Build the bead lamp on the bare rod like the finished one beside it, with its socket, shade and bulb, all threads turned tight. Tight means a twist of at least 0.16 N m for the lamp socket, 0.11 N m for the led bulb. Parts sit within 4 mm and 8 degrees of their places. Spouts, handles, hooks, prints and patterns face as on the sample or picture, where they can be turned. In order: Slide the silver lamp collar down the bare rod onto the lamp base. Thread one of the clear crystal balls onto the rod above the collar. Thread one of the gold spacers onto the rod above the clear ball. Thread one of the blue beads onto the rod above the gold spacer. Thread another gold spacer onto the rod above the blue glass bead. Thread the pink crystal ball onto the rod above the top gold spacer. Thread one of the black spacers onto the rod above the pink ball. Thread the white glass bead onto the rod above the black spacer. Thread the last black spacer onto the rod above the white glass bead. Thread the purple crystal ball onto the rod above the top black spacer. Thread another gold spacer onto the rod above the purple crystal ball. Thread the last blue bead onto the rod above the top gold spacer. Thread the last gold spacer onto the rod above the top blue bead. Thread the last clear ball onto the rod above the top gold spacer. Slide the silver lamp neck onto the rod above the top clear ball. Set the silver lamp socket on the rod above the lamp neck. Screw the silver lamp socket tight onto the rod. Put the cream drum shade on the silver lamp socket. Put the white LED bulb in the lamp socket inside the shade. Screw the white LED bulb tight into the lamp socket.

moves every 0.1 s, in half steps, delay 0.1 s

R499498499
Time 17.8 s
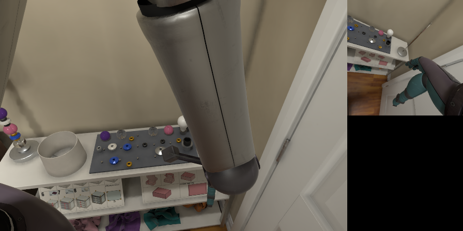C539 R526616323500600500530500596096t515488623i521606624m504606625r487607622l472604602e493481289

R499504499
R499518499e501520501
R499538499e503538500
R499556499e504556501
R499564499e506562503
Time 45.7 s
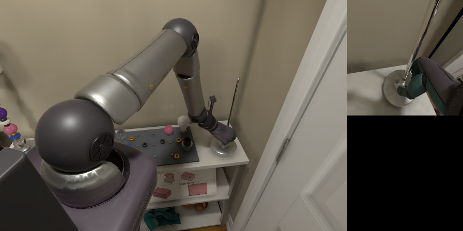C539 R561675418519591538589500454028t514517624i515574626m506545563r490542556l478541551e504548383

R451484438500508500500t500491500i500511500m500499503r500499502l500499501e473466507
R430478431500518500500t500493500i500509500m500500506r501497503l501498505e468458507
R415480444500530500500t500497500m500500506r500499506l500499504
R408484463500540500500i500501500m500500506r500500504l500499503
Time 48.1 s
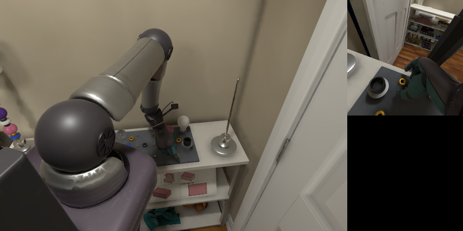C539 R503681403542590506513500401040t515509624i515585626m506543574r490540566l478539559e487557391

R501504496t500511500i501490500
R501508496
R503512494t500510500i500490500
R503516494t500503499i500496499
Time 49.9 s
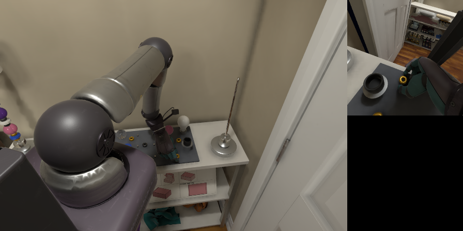C539 R503687402542591506513500401020t516522625i515572625m506543574r490540566l478539560e487563391

Rt499506500i500494500
Rt499505500
R501504499t499505500i500493500
Rt499506499i500492499
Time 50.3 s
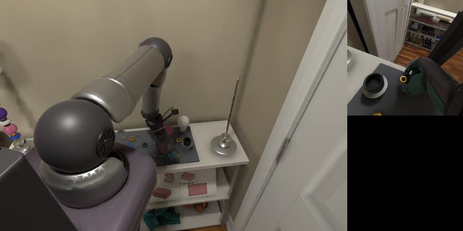C539 R503687402542591506514500401012t516529625i515568626m506543574r490540566l478539560e487563391

R501500499t499504499i501491499
R501480499t500506498i501491497m500500499r500500499l500500499e497480503
R503452500t501511497i502486496m500500497r500500497l501500497e500454500
R511414500500496500500t502515496i502486496e506416494
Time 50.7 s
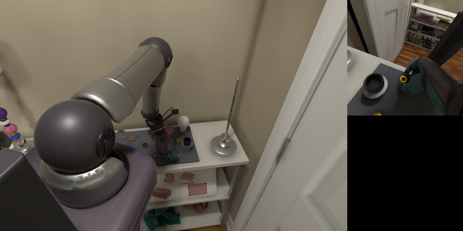C539 R503686402542591506514500401009t515530625i515564626m507543574r490540566l478539559e487560391

R520384500501490501500t501511497i501492498m500500497r500500497l501501497
R535368501500482500500t501509498i501493498m500500497r500500497
R548362502500472500500t501508498m500500497r500500497l500500498
R558362504500466500500i501491498m500500497r500500497l500500498
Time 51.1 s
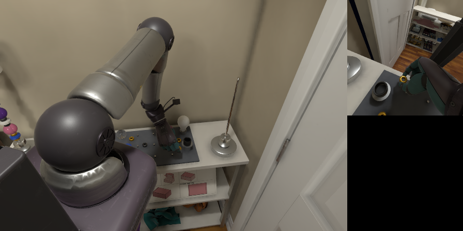C539 R506672402541591508519500402009t515531625i515565626m507544570r490540562l479540556e488547390

R564364504500462500500i501492498m500500497l500500498
R567364504500462500500m500500497r500501498l500501498
R568366502499462499500m500501498
R567364504499462499500r500501499
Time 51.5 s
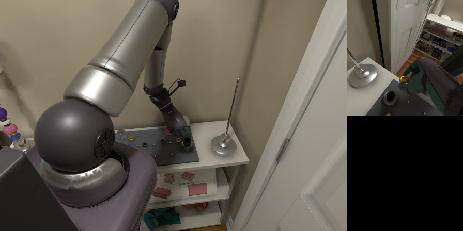C539 R516647404538591517540501408009t515531625i515565626m507544566r490540559l479541553e492521379

R568366505500460500500
R568364505501460499500
R568364505501460499500
R568364505501460499500
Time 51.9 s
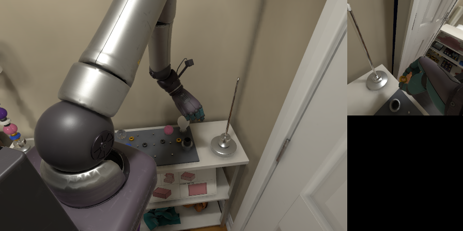C539 R527626405533591525559501419009t515531625i515565626m507545565r490541558l478541553e493503366

R568366505499460499500
R568366505499460499500
R569366506500460500500
R575372512501462499500
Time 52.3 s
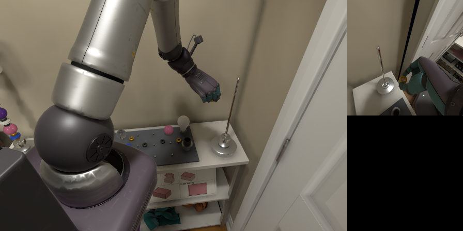C539 R536607407528591531573500432009t516531625i515565626m507545565r490541558l478541553e492493353

R584386520501462499500
R594422536501468499500
R598462549500476500500
R584496549
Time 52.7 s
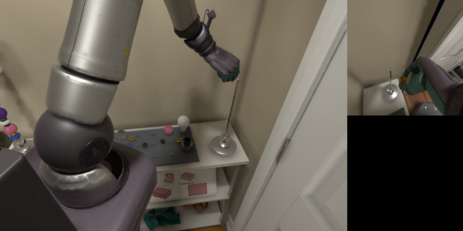C539 R551588411520591537587501450009t516531625i515565626m507545565r490541558l478541553e493486340

R561514540t502509497i501491497r499501499
R534514525501498499500t502511497i501489497m500500499l500500499
R516508510t501509498i501491498m500500498r500501499l500501499
Rt500508498i501492498m500500499
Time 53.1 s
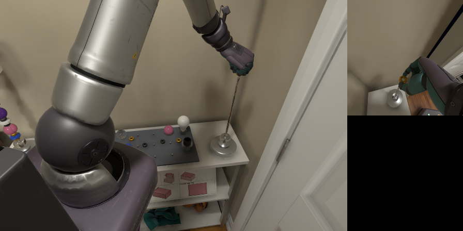C539 R560590418519591537589501454009t516531624i515565626m507545565r490542558l478541552e498490344

R500500497l501500500
Rm500500501
hold
hold
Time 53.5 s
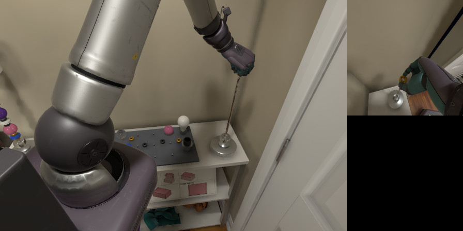C539 R561590418519591538589501454009t516531625i515565626m507545565r490542557l479541552e498490344

hold
hold
R497498497
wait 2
R494510497
R493524496
R493540496
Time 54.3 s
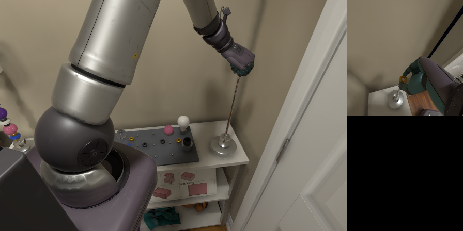C539 R560590418519591538589501454009t516531625i515565626m507545565r490542557l479541552e498490345

R497554497
R497580497e512534542
R499606496i501491498r500500501l500500501
R497628494t500510497i502490497r500501500
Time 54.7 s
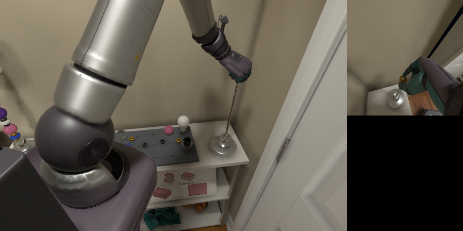C539 R560598418519591538589501454009t517531625i515565626m507545565r490542557l479541552e499493348

R497638494t500511497i502488497m500500499r500501499l500500499
R497644494t500513496i502487496
R497646494t500514496i502485496
R497646494t500515495i502484495m500500499r499500499
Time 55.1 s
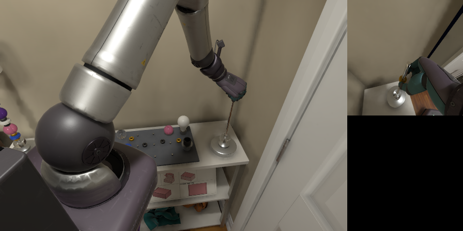C539 R560619418519591538589501454009t517531624i515565626m507545564r490543557l478541552e503503359

R497646494
R499646496
R499646496
R499636496
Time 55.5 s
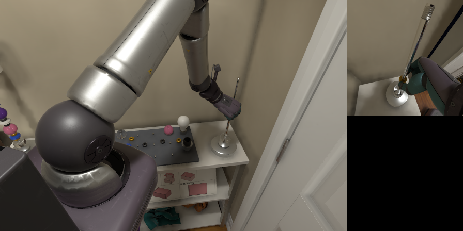C539 R560642418519591538589501454008t517531624i515565626m507545563r490543556l478541551e507519369

R499620496
R500592497
R500564497
R500536497
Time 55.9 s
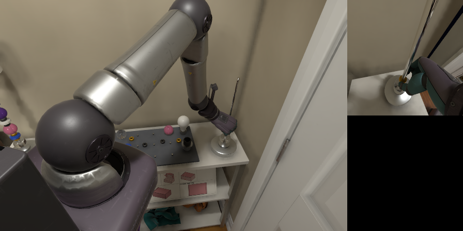C539 R560663418519591538589501454008t517531624i515565626m507545563r489543556l478541551e510538377

hold
Rt499515496
hold
R500500497
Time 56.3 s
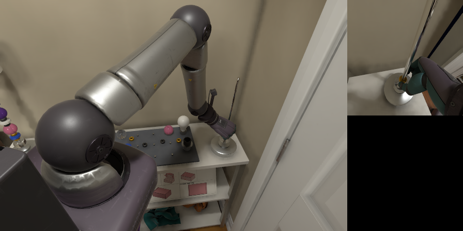C539 R560666418519591538589500454008t517531624i515564626m507545563r489543556l478541551e510540377

hold
Rt499508498i501492498
R499498499500498500500t501500500i500500501
R493496487t500498500i500502500
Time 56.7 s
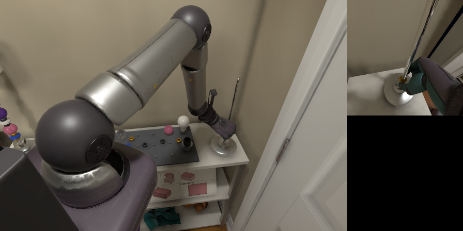C539 R560667418519591538589500454009t516531625i515564626m507545563r489543556l478541551e510540377

R483490466t500496500i500504500
R457486449500492500500t499489500i500510499m500500502r500499502l500499501
R425486443500482500500t499481499i500517499m500500506r500499504l500499504
R395492453500470500500t499485500i500513500m500498507l500499503
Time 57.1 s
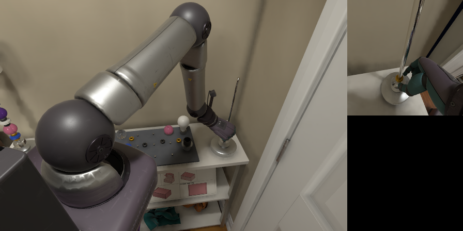C539 R558666414519591538589500455017t517525625i515570626m507545563r490542557l478541551e509537377

R377502474500460500500i500507500m499499507r500499506l501499505
R370510493500454500500t499498500m499500505l501499504
R367514504500450500500r500499504l501499504
R366514508500448500500m500500502r500500502
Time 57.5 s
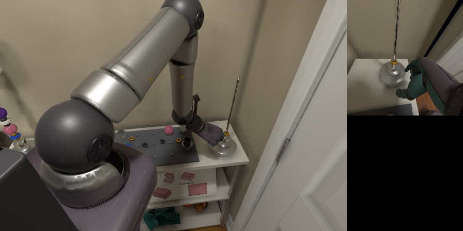C539 R537666409510591541597500476038t515511625i515583625m506543573r490541564l478539558e503534379

R366514508501448501500r500500502
R366516508501448501500
R366516508501448501500
R364516510500448500500
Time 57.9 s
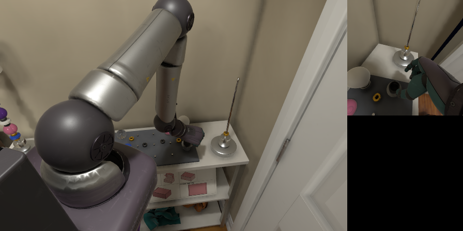C539 R515668410498591542600500504038t515511624i515583625m506543574r490541566l479539559e498536383

R367514510501448499500
R367516510500448500500
R367516510501448501500
R367516510501450501500
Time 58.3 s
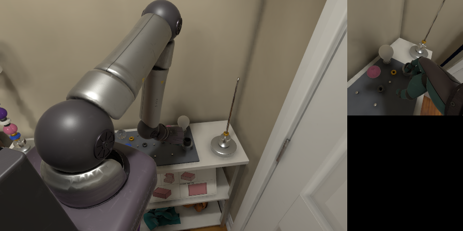C539 R496671412488591540596500529038t515511624i515583625m506543574r490541566l479539559e492539387

R367516510501450501500
R366516511500450500500
R364516513500450500500
R366522511500454500500
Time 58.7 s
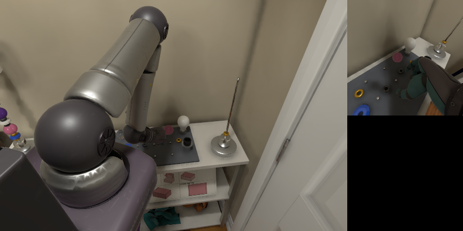C539 R474673414477591535584500555038t515511624i515583625m506543574r490541566l479539559e483543390

R367528510500462500500
R383532508501474501500
R407530504501484501500
R439522502
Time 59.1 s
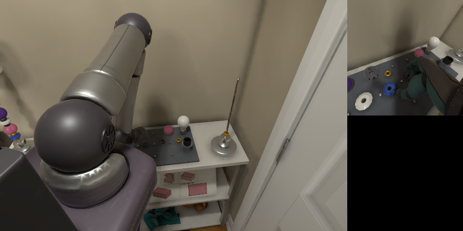C539 R453677416470591529570500572038t515511624i515583625m506543574r490541566l479539559e471548393

R469512500
R490504499500500500500
R499500499
hold
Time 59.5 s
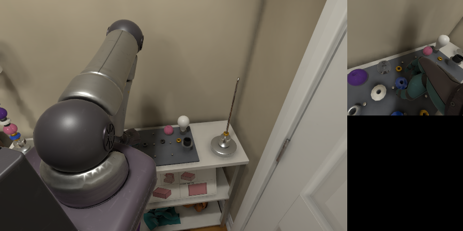C539 R445681416469591528567500574038t515511624i515583625m506543574r490541566l479539559e467552394

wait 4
R504498499
hold
hold
hold
